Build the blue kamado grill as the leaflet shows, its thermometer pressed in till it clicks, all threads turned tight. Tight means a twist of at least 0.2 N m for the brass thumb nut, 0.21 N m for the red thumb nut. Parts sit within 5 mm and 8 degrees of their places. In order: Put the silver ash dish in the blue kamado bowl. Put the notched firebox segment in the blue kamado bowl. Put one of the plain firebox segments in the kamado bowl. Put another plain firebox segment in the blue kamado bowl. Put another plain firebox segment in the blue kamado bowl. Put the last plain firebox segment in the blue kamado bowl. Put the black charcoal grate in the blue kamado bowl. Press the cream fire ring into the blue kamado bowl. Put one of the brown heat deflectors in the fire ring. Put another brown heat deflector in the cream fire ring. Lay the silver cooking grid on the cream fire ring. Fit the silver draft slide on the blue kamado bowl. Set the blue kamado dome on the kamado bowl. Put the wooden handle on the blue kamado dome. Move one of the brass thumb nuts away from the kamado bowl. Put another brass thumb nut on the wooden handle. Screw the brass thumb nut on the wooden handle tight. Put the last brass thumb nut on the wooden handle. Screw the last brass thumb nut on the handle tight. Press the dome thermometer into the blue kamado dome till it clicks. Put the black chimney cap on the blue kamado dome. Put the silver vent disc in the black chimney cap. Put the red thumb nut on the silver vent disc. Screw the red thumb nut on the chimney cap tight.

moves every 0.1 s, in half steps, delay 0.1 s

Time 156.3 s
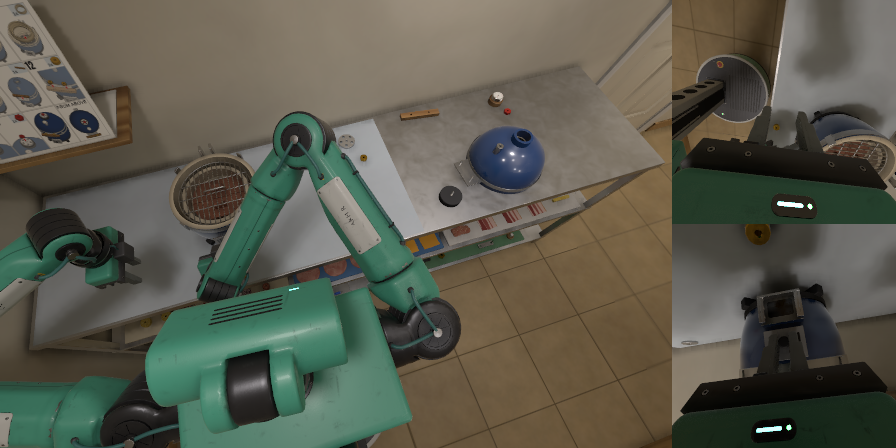C566 R420708331478564573404500471014e484619347 L384676301501600500470500595035e320636235

R502510502
R502506498
hold
hold
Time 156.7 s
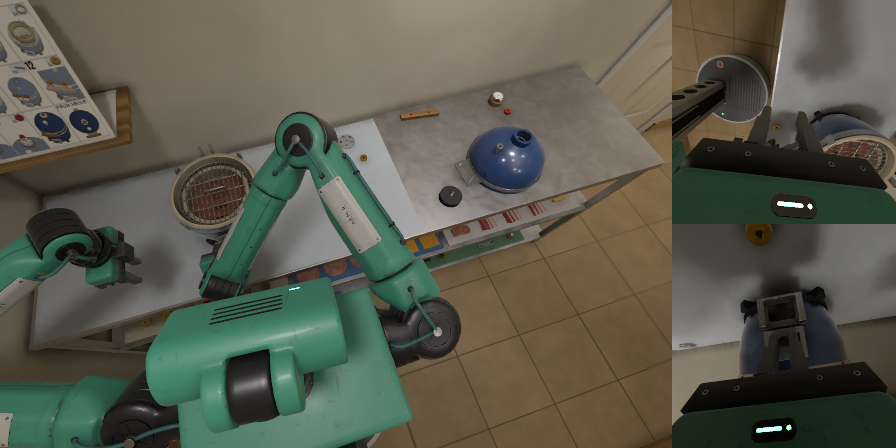C566 R420710333477565573405500470014e485620348 L384676301501600500470500595035e320636235

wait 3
R500498498
hold
R502498498
hold
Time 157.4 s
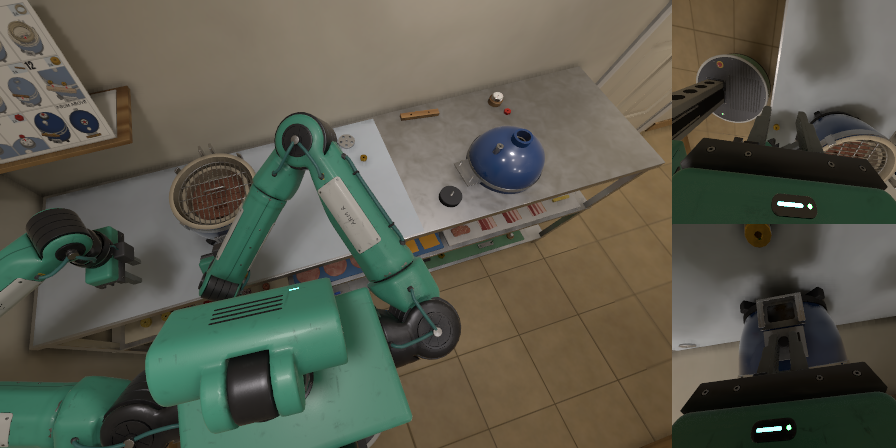C566 R420710333477565572405500470014e484620348 L384676301501600500470500595035e320636235

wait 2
R504500498
R504502498502500500500
R502504498
R502506498
R502508498e498516506
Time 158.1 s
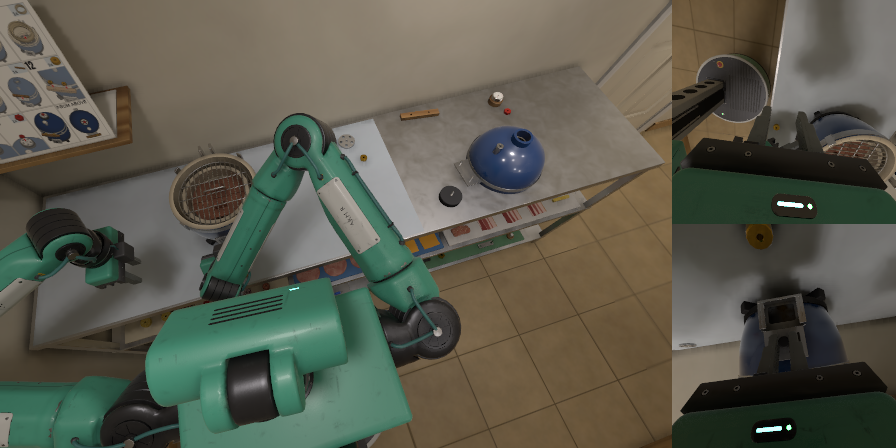C566 R420711332477564573405500470014e484621348 L384676301500600500470500595035e320636235

R502510500e502526512
R502510500e504530514
R504510500e504526512
R502508498e500520508
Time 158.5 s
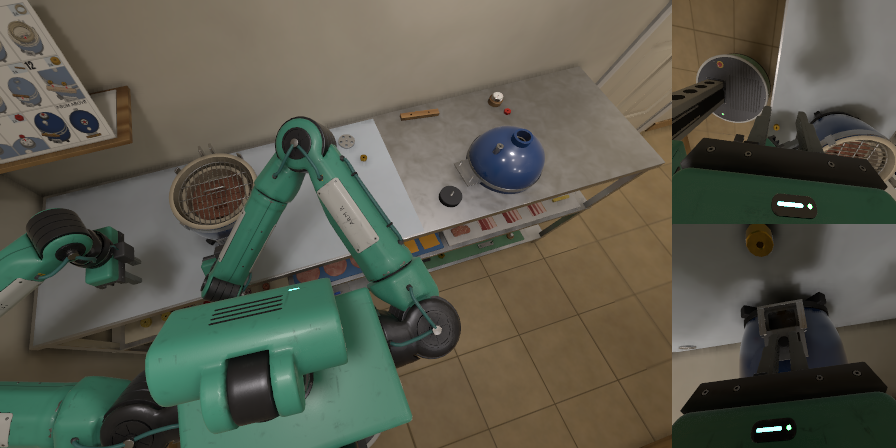C566 R420713332477565573405500470014e484625350 L384676301501600500470500595035e320636235

R502508498
R502508498
R504510500
R502510500
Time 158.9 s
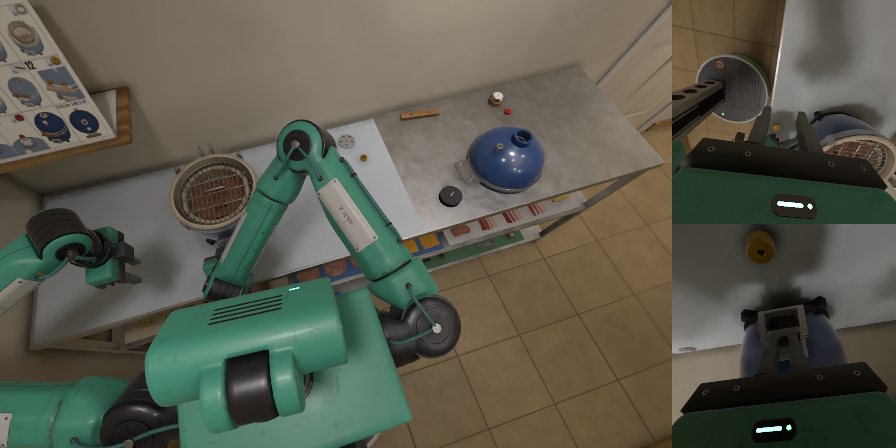C566 R420715332477564573405500470014e484628351 L384676301500600500470500595035e320636235

R502508498
R502508498
R502508498
R502510500
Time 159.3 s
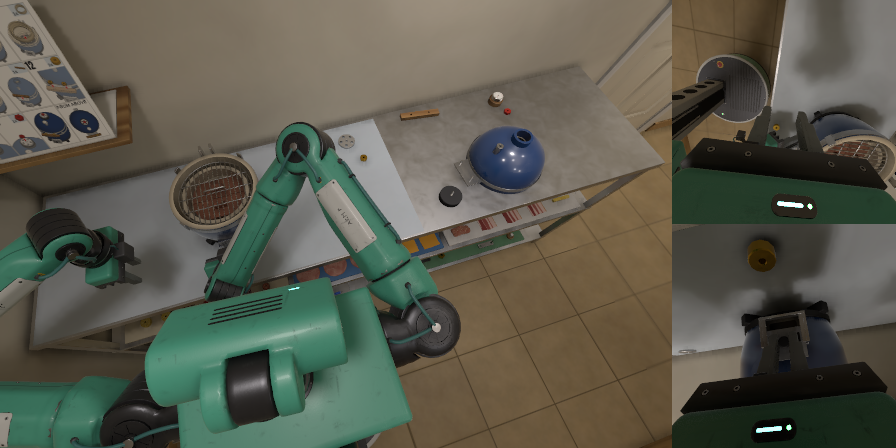C566 R420718332477564573405500470014e483630351 L384676301501600500470500595035e320636235

R502510500
R504508498
R504508498e504522508
R502510498e508534514
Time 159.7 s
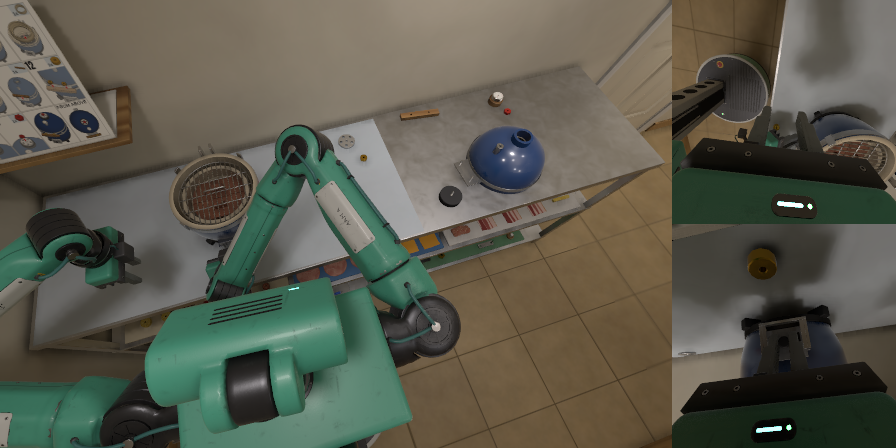C566 R420720333477564573405500470014e482632351 L384676301501600500470500595035e320636235

R502508500e506534512
R502504500
R502498498
hold
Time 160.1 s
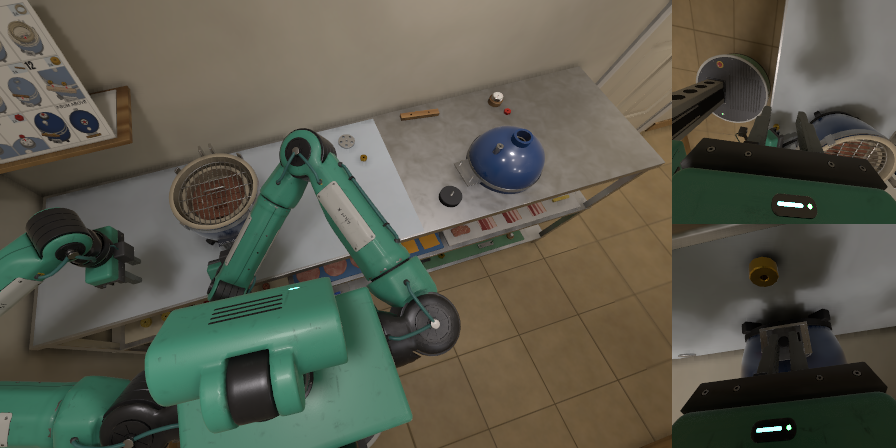C566 R420722333477564573405500470014e484637353 L384676301500600500470500595035e320635235

hold
hold
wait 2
R502498500500500500512
hold
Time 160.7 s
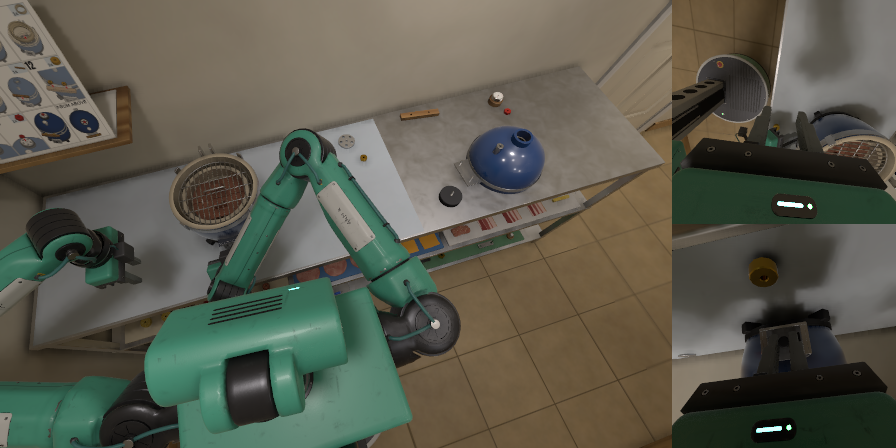C566 R420722332477564573405500470014e484637353 L384676301501600500470500595035e320635235

hold
hold
R504498498
R506488488
R510476478
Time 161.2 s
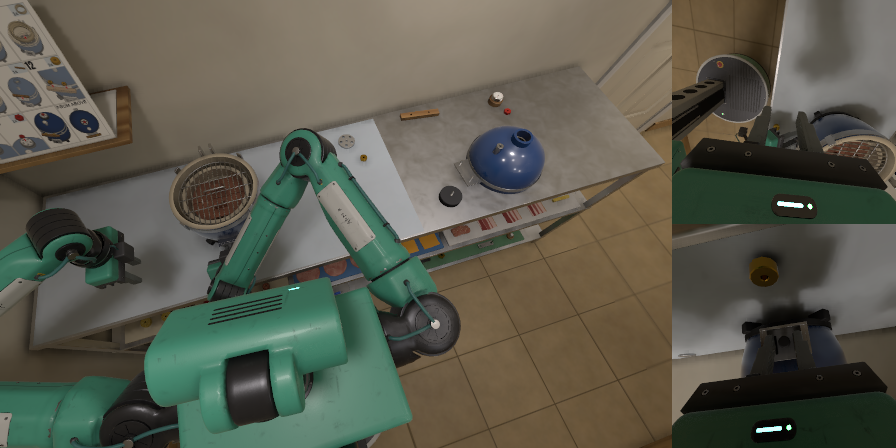C566 R420722332477565573405500470026e484637353 L384676301501600500470500595035e320635235

R508450474498496500500e510466500
R506420480494490498500e528442502
R504398488492486496500
R502392494492482496500
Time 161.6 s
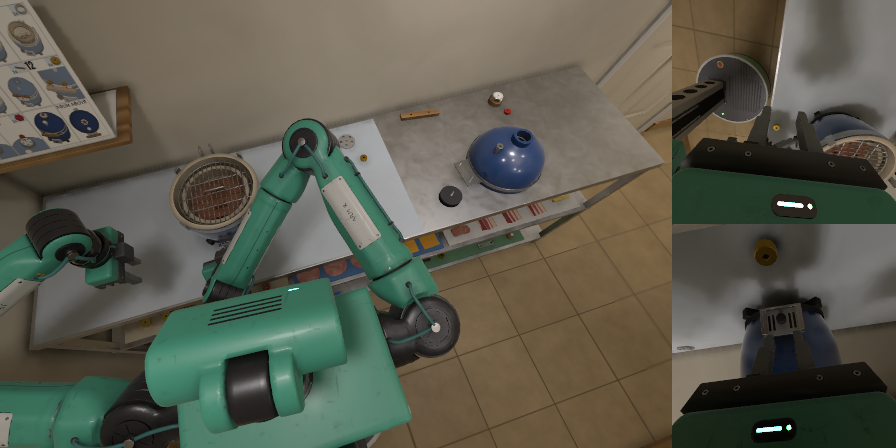C566 R421709328474567570406500465026e486630353 L384676301501600500470500595035e320636235

R510396502492480496500
R520406508490480496500
R534424518490482496500e594458523
R548444527492482496500e604470523
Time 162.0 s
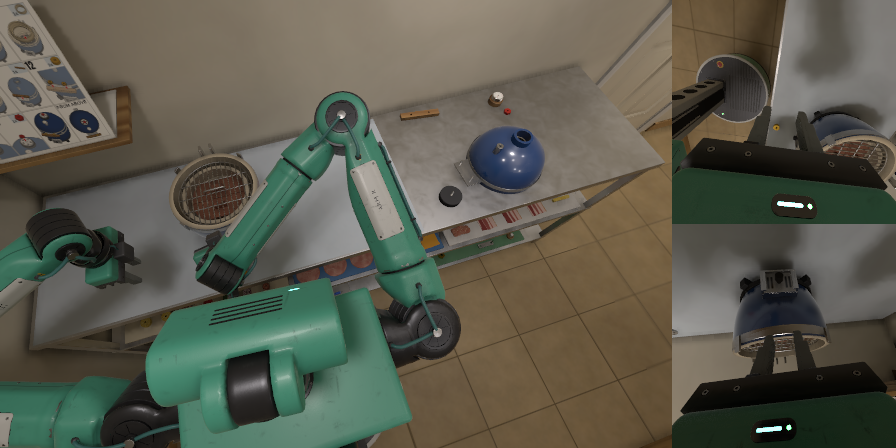C566 R424688329467572561412500452026e502617356 L384676301501600500470500595035e320636235

R560460535492482494500e616486526
R571474541492482494500e626500524
R581486549492482494500e638510520
R589494553492482494500e650522514
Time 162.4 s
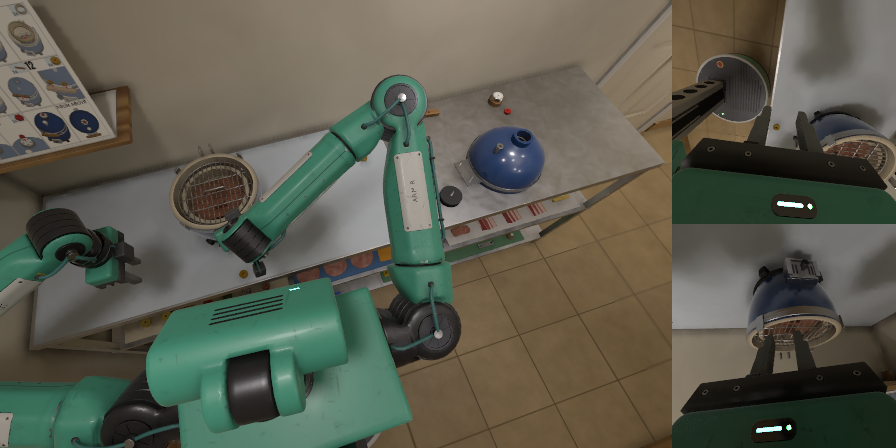C566 R437680337462577551420500441026e526613361 L384676301501600500470500595035e320636235

R595498557494482494500e656528502
R597500557494482494500e656532488
R597500557492482492500e654536476
R597500557492482492500e646538464
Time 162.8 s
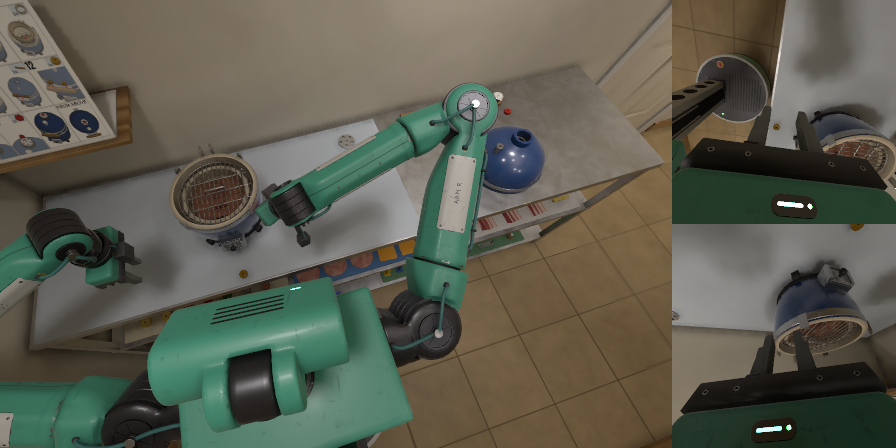C566 R454680348460581543427500431026e560618362 L384676301501600500470500595035e320636234

R597500557494482492500e635542456
R597500557494482492500e623540448
R597500559494482492500e609538443
R597500559496482492500e593540443
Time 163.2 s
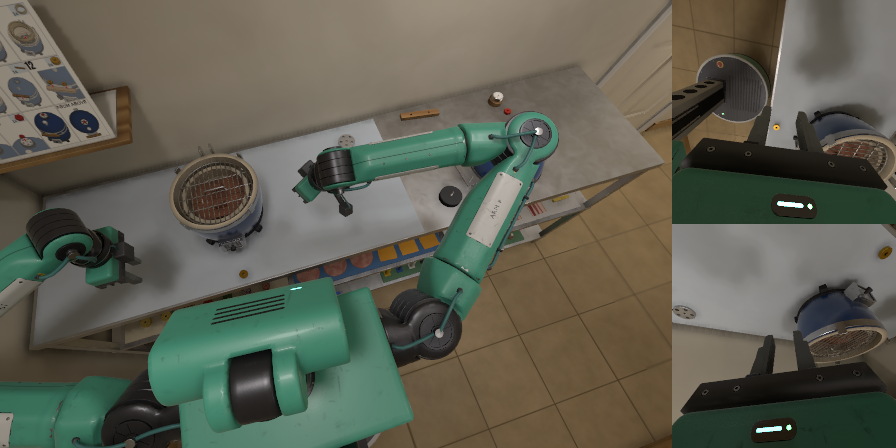C566 R477681362459586531439500421026e590627352 L384676301501600500470500595035e320636234

R599500555496480490500e579540445
R599500553496480490500e569532445
R601500549496482490500
R603502545496482490500
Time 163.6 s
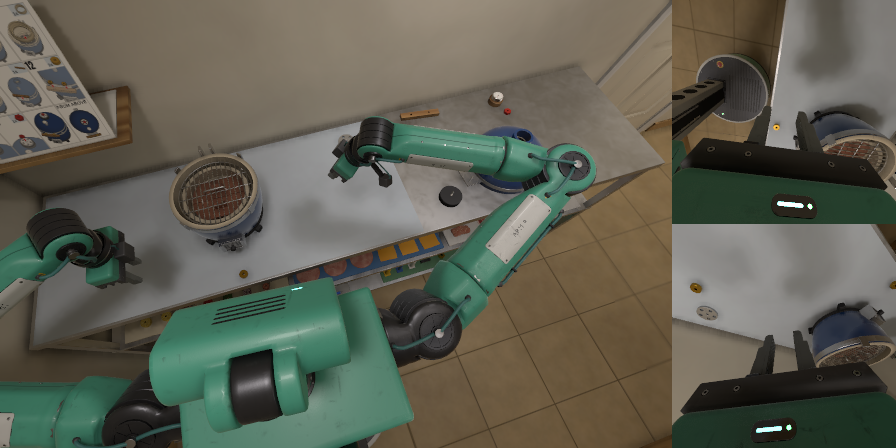C566 R498681374461589523450500413026e608635340 L384676301500600500470500595035e320636234

R603504541496482490500
R605504539496482490500
R606502535496480490500
R608504533498480490500e529514460
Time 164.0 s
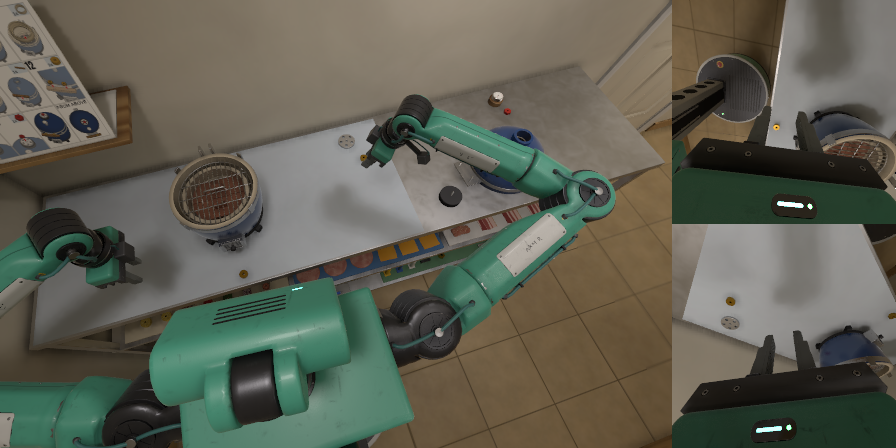C566 R518682382464592515461500408026e619642329 L384676301500600500470500595035e320636234

R610506529498482488500
R610504527498482488500
R610504527498482490500
R610504529498482490500
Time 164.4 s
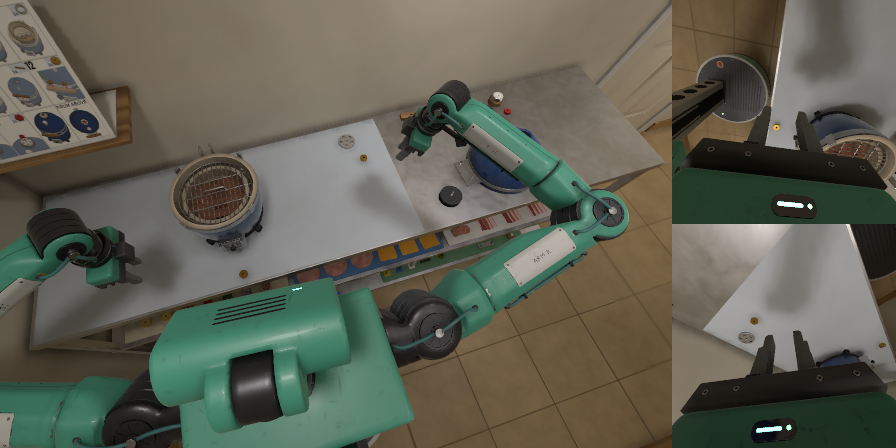C566 R545683390469595507476500403026e625645320 L384676301500600500470500595035e320636234

R610504529500482488500 L500498498
R610506529500480488500
R610506527500480488500
R610504529500482488500
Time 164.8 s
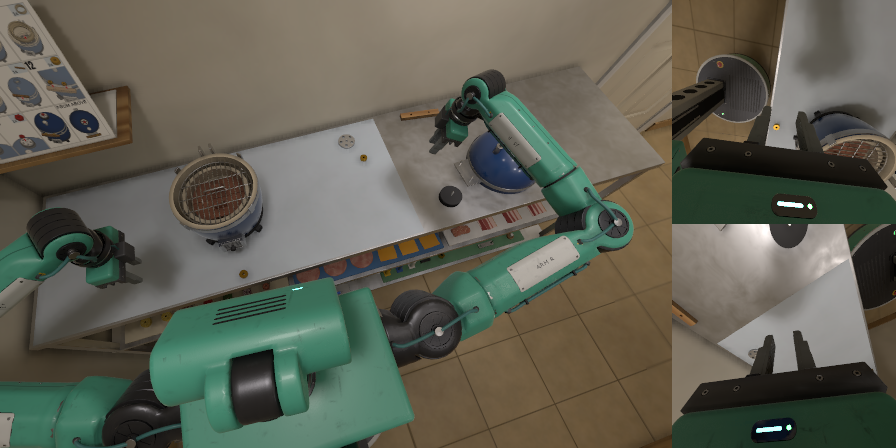C566 R569685396476597502490500401026e628648316 L384675301500600500470500595035e320636235

R610504529500482488500
R610504529500482488500e496492504
R610504531502482488500
R610502531502482488500
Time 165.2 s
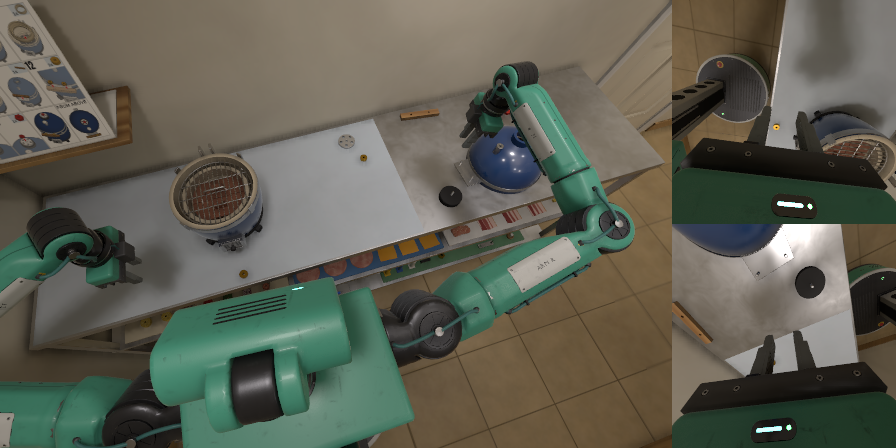C566 R590686402482598499502499400026e628648315 L384675301500600500470500595035e320636235

R610504531502482488500
R608504531502482488500
R608504531504480488500
R610502531504480488500
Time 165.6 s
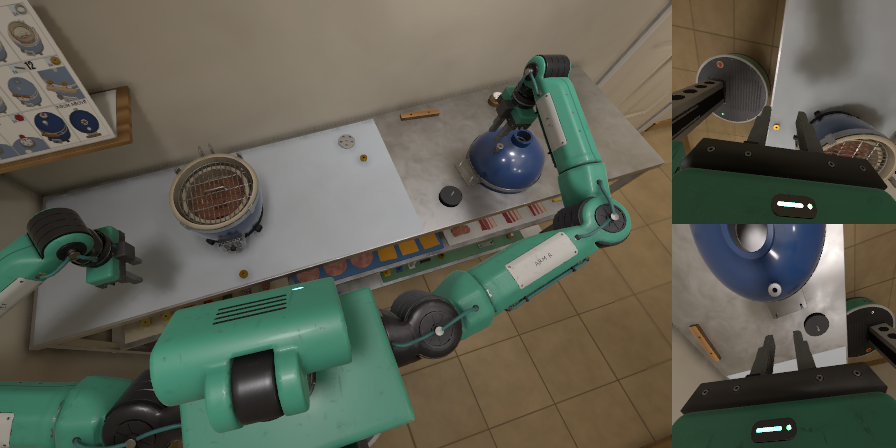C566 R617688409490599498517499401026e627647318 L384675301500600500470500595035e320636235

R610502533504482488500e476484534
R606502533504482488500e471482542
R584500525504486490500e473484540
R554500517504490492500
